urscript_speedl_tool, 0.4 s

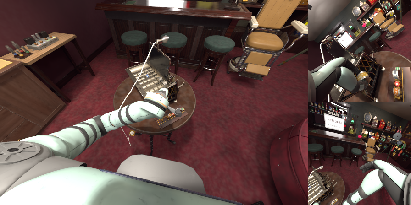R 207 -78 201, -34 87 34, 71 0 70, 81, tips 13 -10 103, 18 89 104, 3 90 105. L 52 411 327, 13 96 25, -16 27 -95, 8, tips 13 -25 104, 13 -55 105, 5 -38 53. Base. Head 11 52. Camera 588, 0 79 61, 100 0 0

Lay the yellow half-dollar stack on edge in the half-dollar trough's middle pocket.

speedl(in_tool([0.000, 0.000, 0.000, 0.00, 0.00, 0.00]), a=5) # right
rq_move(0) # right
set_thumb([0.000, 0.000, 0.000]) # right
set_index([0.000, 0.000, 0.000]) # right
set_middle([0.000, 0.000, 0.000]) # right
speedl(in_tool([-0.021, -0.050, -0.056, 0.02, -0.34, 0.60]), a=5) # left
rq_move(255) # left
set_thumb([0.000, 0.000, 0.000]) # left
set_index([0.000, 0.000, 0.000]) # left
set_middle([0.000, 0.000, 0.000]) # left
set_base([0.000, 0.000, 0.000])
set_head([0.00, 0.00])
